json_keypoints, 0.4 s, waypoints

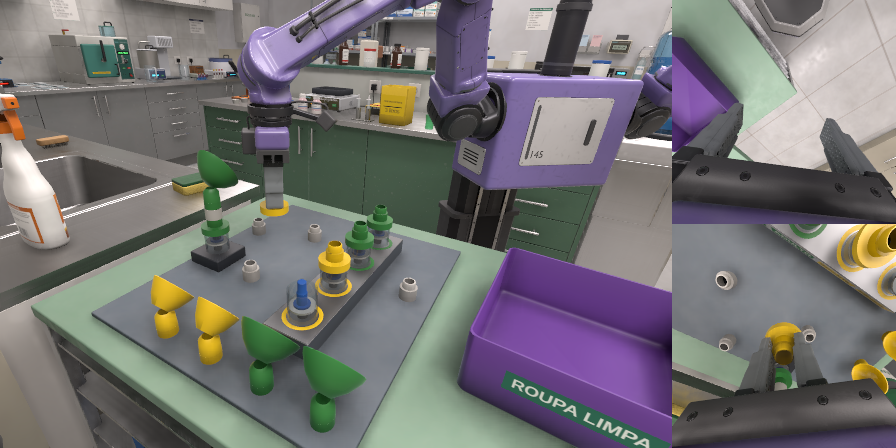R 235 -648 141, 0 0 -100, 100 -2 0, 25. L 422 18 283, 0 0 -100, 0 100 0, 94. Base. Camera 810 -666 371, -88 19 -44, 20 98 4
{"right": {"points": [235.0, -647.5, 261.3, 211.9, -647.4, 141.3, 257.4, -648.5, 141.2]}, "left": {"points": [422.3, 18.0, 402.5, 422.4, 75.0, 282.5, 422.5, -39.0, 282.5]}, "base": [0.0, 0.0, 0.000]}

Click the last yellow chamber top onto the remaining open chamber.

{"right": {"points": [400.9, -623.8, 268.9, 390.3, -623.7, 149.0, 410.8, -624.1, 148.9]}, "left": {"points": [423.2, 18.1, 402.2, 423.3, 75.0, 282.2, 423.3, -39.0, 282.3]}, "base": [0.1, 0.0, 0.000]}
